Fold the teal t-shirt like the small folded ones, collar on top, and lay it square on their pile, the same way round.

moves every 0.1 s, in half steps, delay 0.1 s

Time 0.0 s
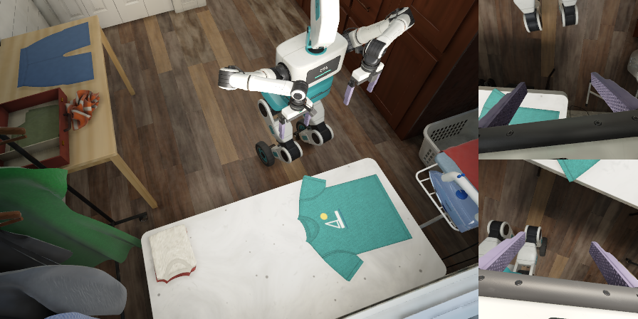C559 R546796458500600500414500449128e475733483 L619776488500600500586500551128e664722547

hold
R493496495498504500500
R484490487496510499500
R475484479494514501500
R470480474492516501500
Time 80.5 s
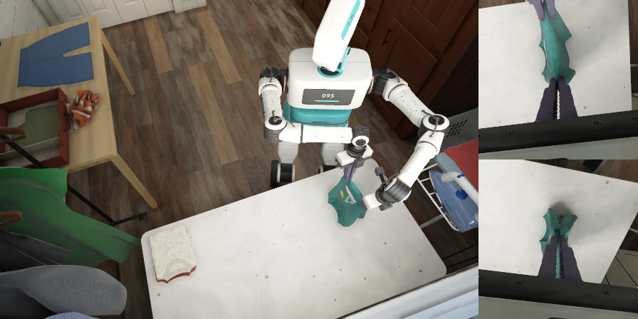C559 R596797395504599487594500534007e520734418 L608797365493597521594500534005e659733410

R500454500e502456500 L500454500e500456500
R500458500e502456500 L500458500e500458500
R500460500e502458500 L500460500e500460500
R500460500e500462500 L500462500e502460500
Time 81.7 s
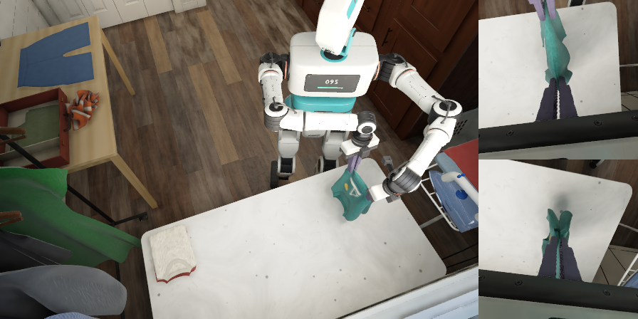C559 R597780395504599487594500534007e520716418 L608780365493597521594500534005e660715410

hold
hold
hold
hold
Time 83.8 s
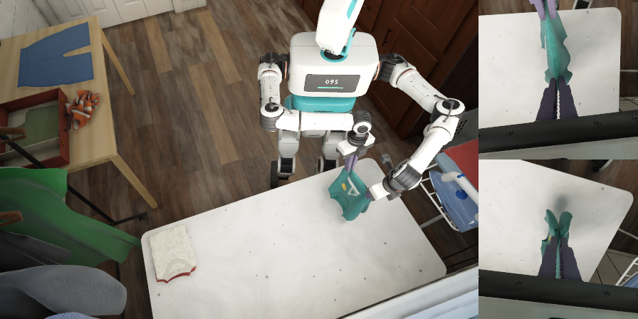C559 R593780396506599487591500542007e516717418 L607780367490597520591500542005e662714410

R483498503502488500500 L498498510500486500500
R482498501502486500500 L498498512500484502500
R480498501500484500500 L496498511500484502500
R479498502500482502500 L496498511500482502500
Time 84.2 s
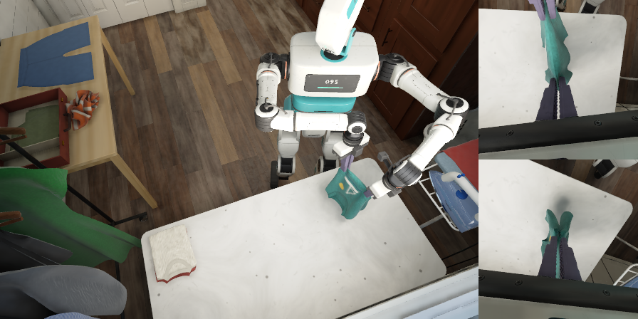C559 R590779397507599489586500551007e512717418 L606779369488597519586501551005e665714411

R477498502500480502500 L496498513500482500500
R477498502500480500500 L496498513500480500500
R476498500500480500500 L495498515500478502500
R476498500498478502500 L493498517500478502500
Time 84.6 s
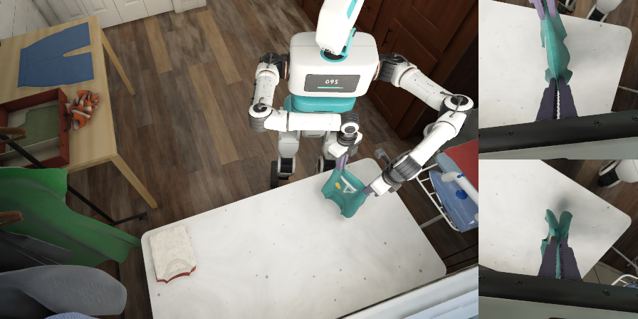C559 R585779397508599489577501563007e506718418 L605779372485598516577501564005e669713413

R476498500498476502500 L495498517500476502500
R474498498500476502500 L493498517500476502500
R474498498500474502500 L493498519500476502500
R474498498500474502500 L492498521500474502500
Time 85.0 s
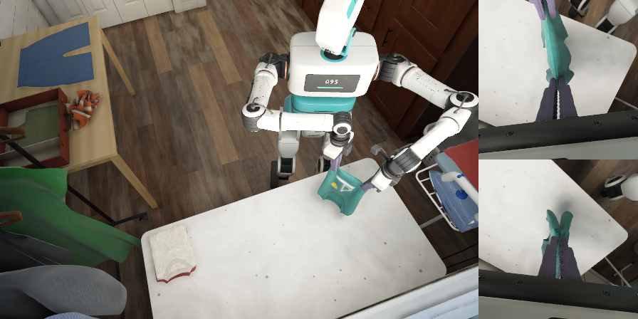C559 R579779396509599490564502577007e500718420 L604779376481597512565503576005e674712416

R474498498498474502500 L492496521500472502500e520486516
R474498496498474500500 L490496521498472502500
R473498493498472500500 L490498523498472502500
R475498494498472502500 L490498523500472500500
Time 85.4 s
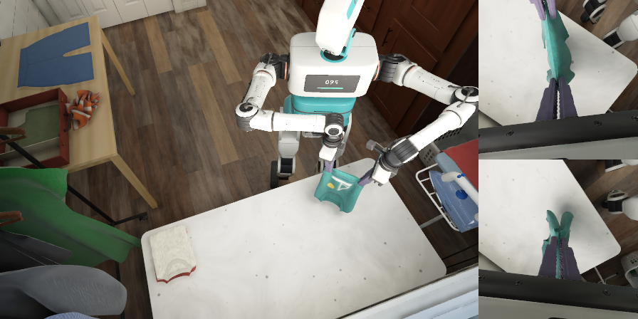C559 R573778395511599490547504588007e494719421 L602778380478597507547505588005e678710419

R477498494498472502500 L490498521500472500500
R477498492498472502500 L488498522498472502500
R477498492498472502500 L486498524498472502500
R479498492498472502500 L486496522498472502500
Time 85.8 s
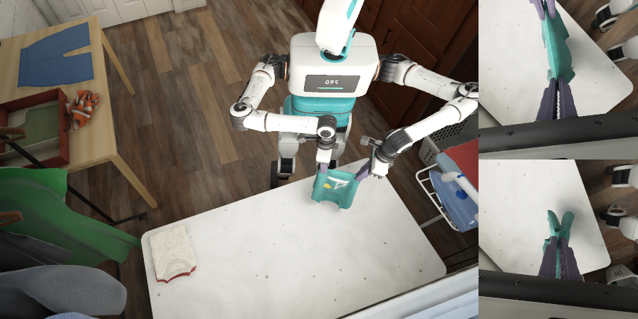C559 R568778394512599491527506596007e489721423 L599778385476597500527506596005e681708421

R479498490498472500500 L486498522498470502500
R479498490496472499500 L486498522496470499500
R481498491496472501500 L484498522496472499500
R483498491496472501500 L484498522496472499500
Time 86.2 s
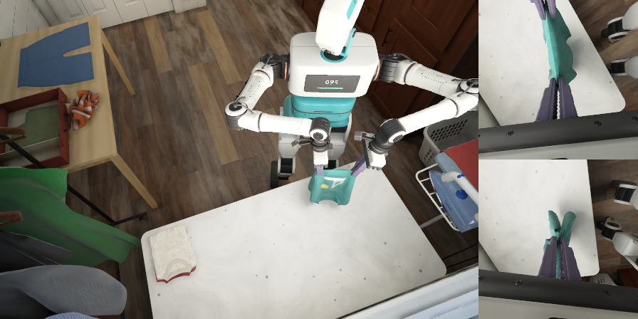C559 R563777392514599491505508600007e485722425 L596777390477597492505509599005e681705423

R486498489496472499500 L484498522496472501500e489476502
R487498492496474499500 L484498522498474502500e486474502
R487498492496476499500 L484498520498476500500e482478499
R490498490496476499500 L485498518496476499500
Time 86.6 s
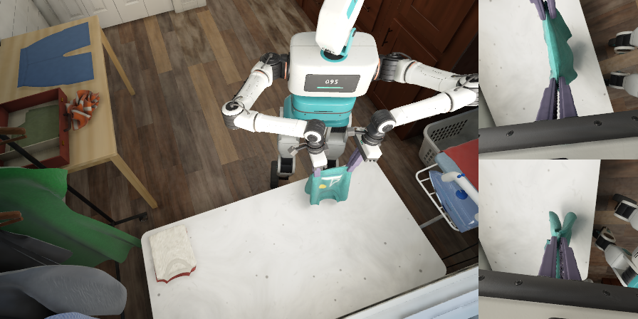C559 R560777390516598491484511598007e482722426 L592777395479597485485512598005e679700423

R490498490496478499500 L485498518496476499500
R491498492496480499500 L485498516496478499500
R493498495496480499500 L485498514498480500500
R493498495498482500500 L486498512498482500500
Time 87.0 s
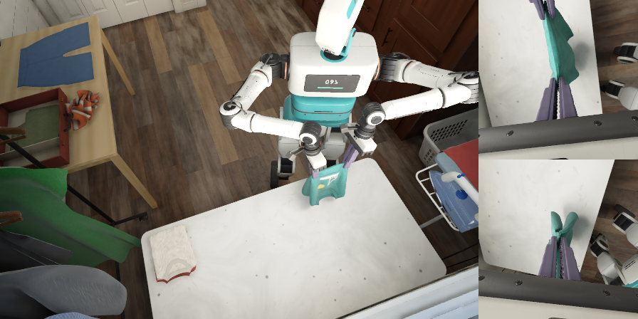C559 R558776388518598491468514594007e480723427 L589777399483596479468515594005e674696422

R493500493498484500500 L488498512498482500500
R495500495498484500500 L488498510498484500500
R497498495498486498500 L488498508498486500500
R497498495498488498500 L490500508498488498500
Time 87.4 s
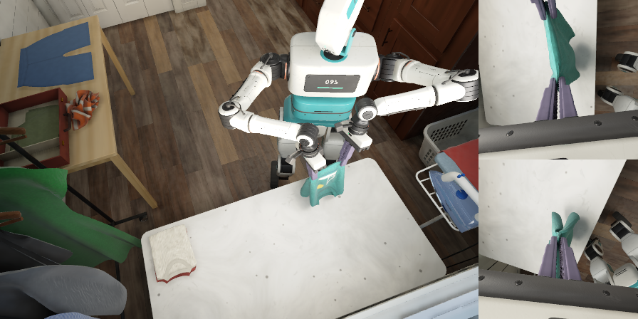C559 R557776387519598492456516589007e479724428 L586776401486596476457516589005e669693421

R496500497498490500500 L493500507498490498500
hold
hold
hold
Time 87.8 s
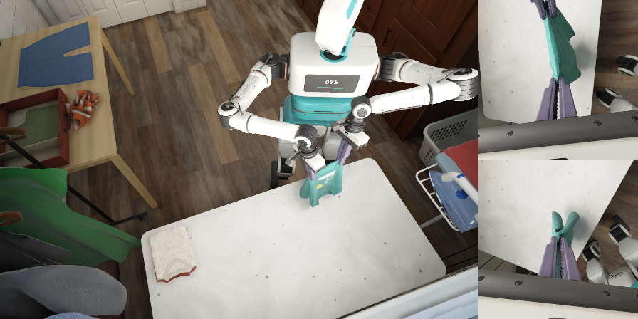C559 R556776386520598492452517586007e478725428 L585776402489596474452517586005e665691421

hold
hold
hold
hold
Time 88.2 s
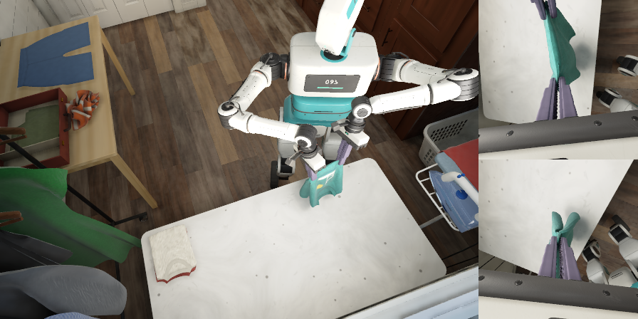C559 R556776386520598492452517586007e478725428 L585776402489596474452517586005e665691421

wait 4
B499500497
B497500488
B494500475
R498498502 L498498502 B491500463
B488501453
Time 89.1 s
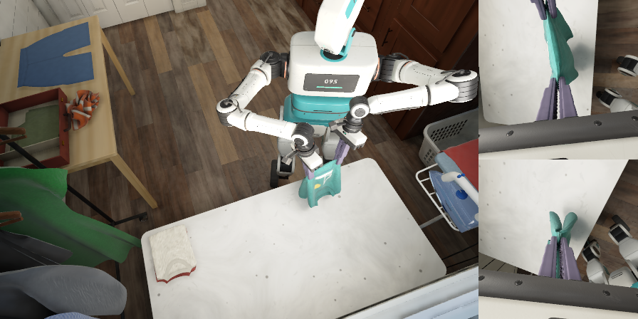C559 R552776388520598491455517588007e476725433 L581776403488596475455517588005e662691419

R498498500 B485501444
L500500502 B483501436
R498500502 L498500502 B482501430
B482501427
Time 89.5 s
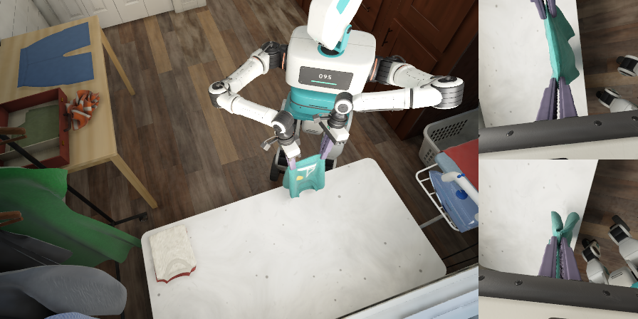C559 R534776401518598488471517594007e467725458 L566776411484596477471517594005e648691412

B481501425
B481501426
L500498500500502502500 B482502428
B483502432
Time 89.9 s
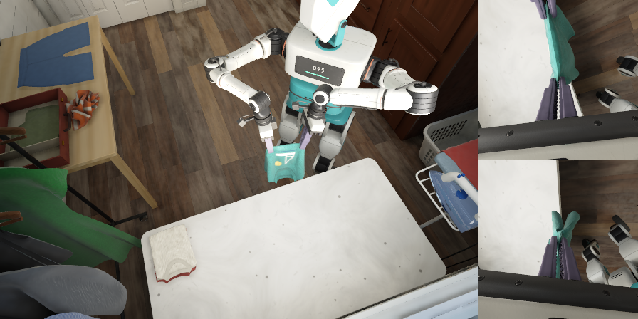C559 R514776423515598484493517598007e462725494 L547776425479596482493517598005e627691408

B484501439
L502500500 B487500447
B489500457
R500500498 L500500498500500500500 B492500468
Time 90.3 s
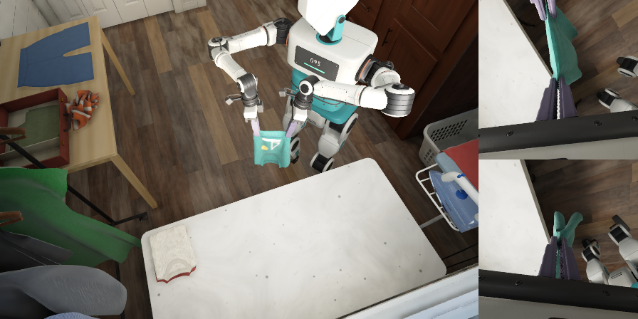C559 R502776444512598481512517598007e464725523 L534776440475596486512517598005e610691407

B495500479
R502500498 B498500490
R501500496 L500502498 B502500493
B507500484
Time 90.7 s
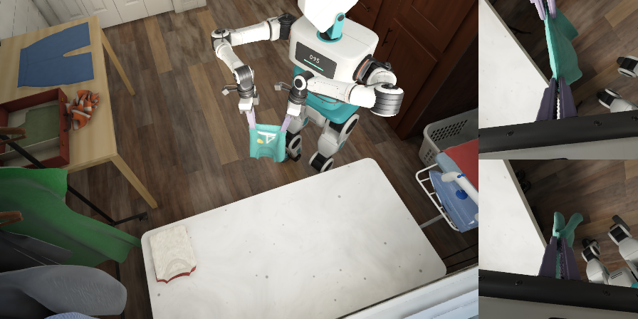C559 R498776452510598481519517597007e466725534 L530776446474596488519518597005e603691408

R498500500 B511500469
R495502503 B516500455
L498500502 B520499445
B522498437
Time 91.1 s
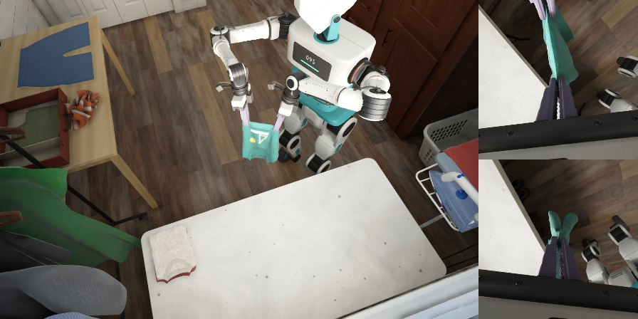C559 R489776457508598480527517595007e464725542 L521776448473596490527517595005e590691404

L498500502 B524498431
B526499428
B526499427
R500500500 B525498429
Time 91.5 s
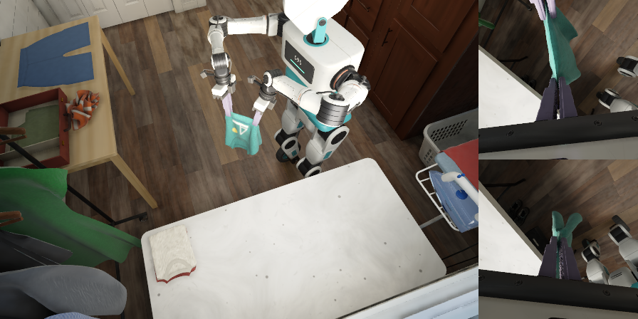C559 R469776473504598479546517587007e462725561 L498776458472596496546517587005e557691400

B524498434
B521499441
B518499450
B514499461
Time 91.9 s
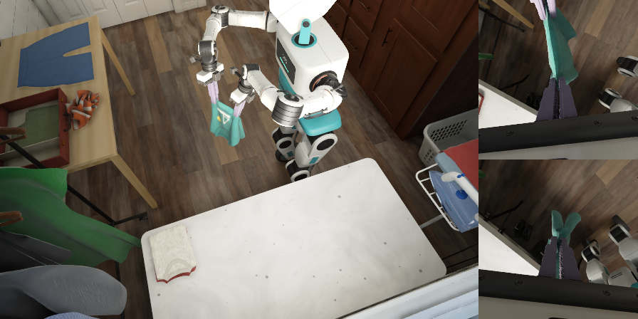C559 R452776492500598478563517576006e464725580 L478776472472596502563517575005e524691403

L502498498 B509500474
R500500498 B504500488
R503498494 B504500498
B512500501
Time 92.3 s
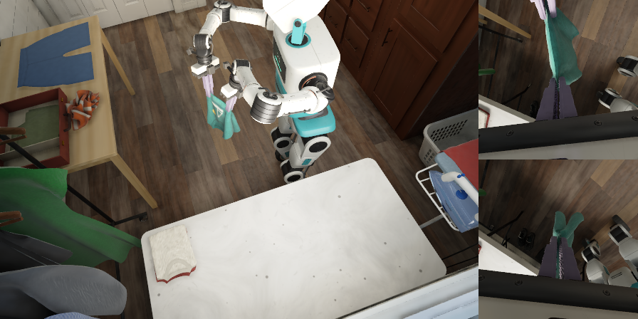C559 R447776502498598478569517570006e466725588 L470776478472596504570517570005e510691406

B523500500
R494504501 B535500500
B544500500
L498502498 B552500499
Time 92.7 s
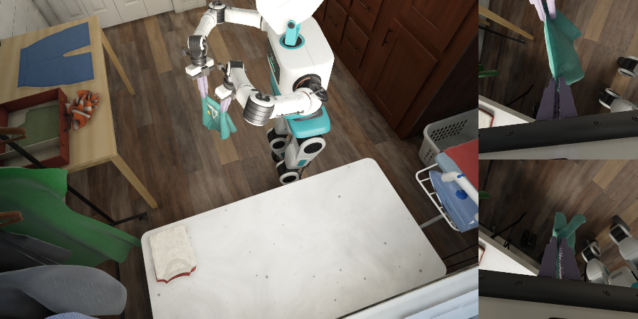C559 R438776499498598478569517570006e457725586 L462776476471596504569518570005e502691404

B558500499
B562500499
B564500499
B565500499
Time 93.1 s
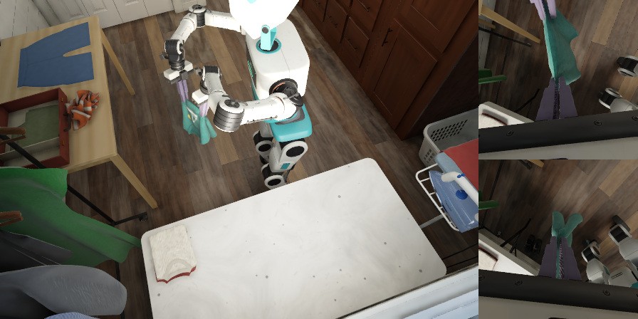C559 R414776495498598478569517570006e432725581 L437776472472596504570517570005e477691400

B563500500
B559500500
B554500500
B547500499
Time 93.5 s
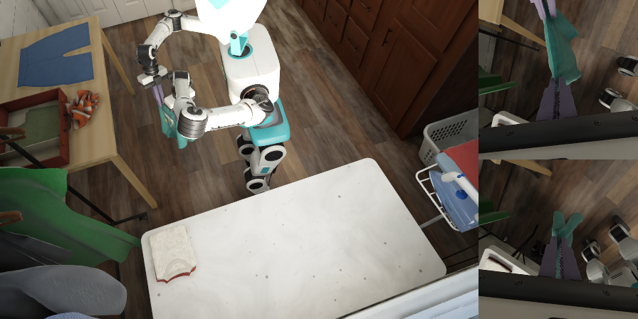C559 R386776490498598478569517570006e405725576 L409776466472596504570517570005e449691394

B538500499
B528500500
B517500500
B507500500
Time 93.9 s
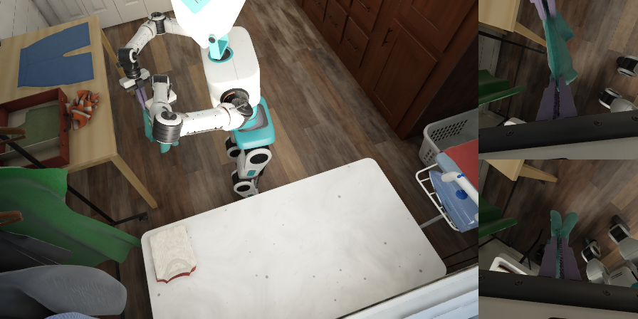C559 R368776486498598478570517570006e388725573 L391776463472596504570517569005e431691391

B502500505
B504500513
B509500523
B513500532
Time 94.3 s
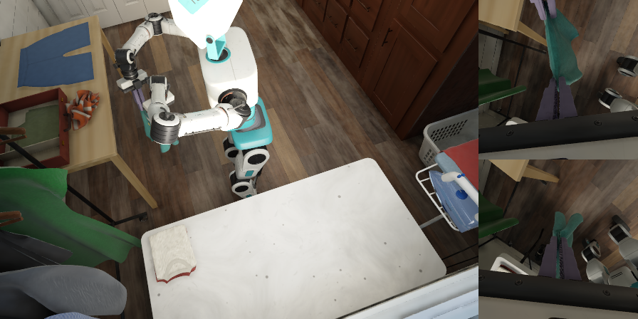C559 R367776484498598478568517571006e384725571 L390776461471596504568518571005e431691390

B517501540
R500500498 B520501547
L500500498 B522501555
B524501562
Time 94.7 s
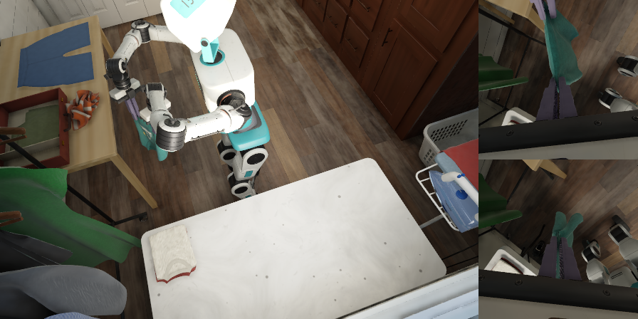C559 R362776468501598478559517579006e369725556 L388776449471596500560518578005e437691382

L500500498500498500500 B527502567
B529502571
R500500498 L500500498 B530502575
B531502578
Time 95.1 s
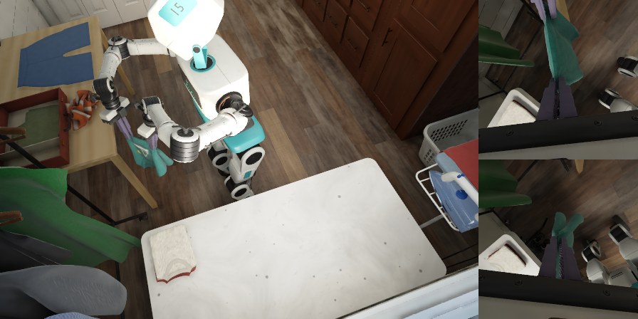C559 R358776440505598479542517589006e347725528 L388776426472596494542517589005e450691372

B531502579
B531502579
B531502578
B531502577
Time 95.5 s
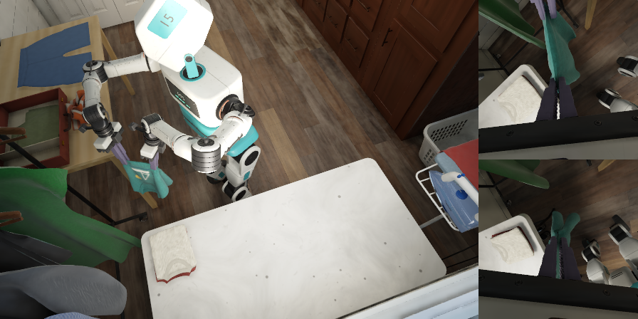C559 R362776407510598481519517597006e330725490 L394776401474596488519517597005e467691363

B529502574
B527502569
B526502564
B524502558
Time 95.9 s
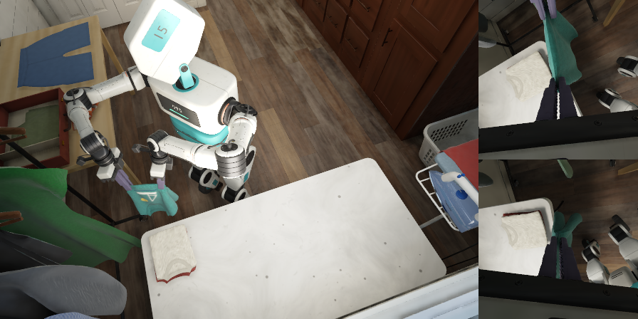C559 R372776378514598484497517599006e323725451 L405776379478596482497517598005e485691359

B520501552
B517501544
B514500536
L498500502 B511500528
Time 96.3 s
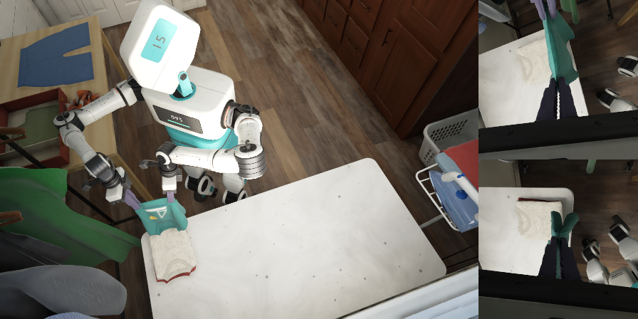C559 R384776359517598487481517597006e323725422 L416776365481596479481517597005e498691358

R498500502 B507500519
B504500509
L500498502
hold
